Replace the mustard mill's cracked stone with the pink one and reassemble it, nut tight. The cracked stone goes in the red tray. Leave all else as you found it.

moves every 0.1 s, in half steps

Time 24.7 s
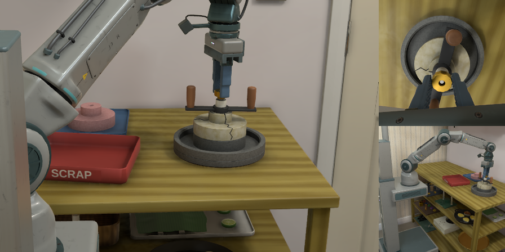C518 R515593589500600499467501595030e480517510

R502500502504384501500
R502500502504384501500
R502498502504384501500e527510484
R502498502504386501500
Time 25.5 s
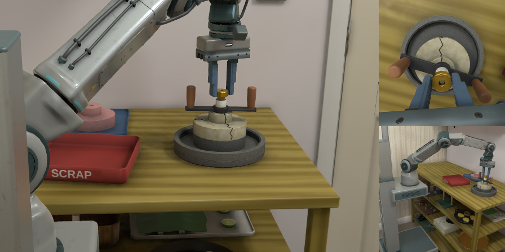C518 R515593589501600499409501459030e488521506

R500498502502384502500
R500498502502384500500
R500498502500384500500
R500498502500384500500e523522494
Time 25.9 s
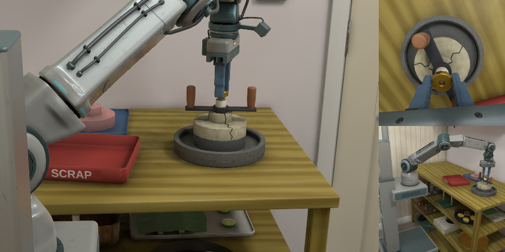C518 R515593589500600500479500402030e493524504

R500498502500384500500
R500498502500384500500
R500498502500384500500
R500496502500384500500
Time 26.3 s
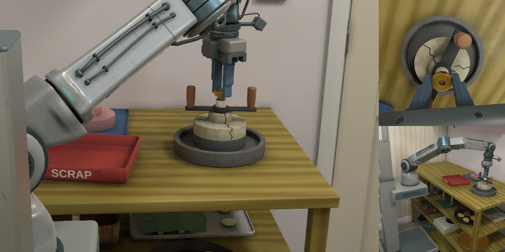C518 R515593589500600500550500413030e497528503

R500496500500392500500e515518496
R500496500500410498500
R500494500500438500500
R500494500500470500500
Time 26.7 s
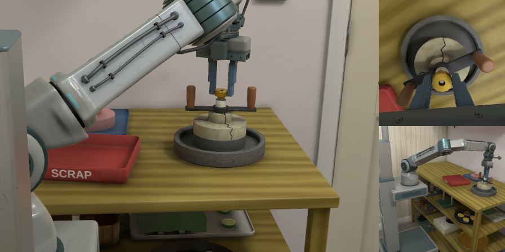C518 R515593589500600500594500467030e499531502

hold
hold
R500494500500500498512
hold
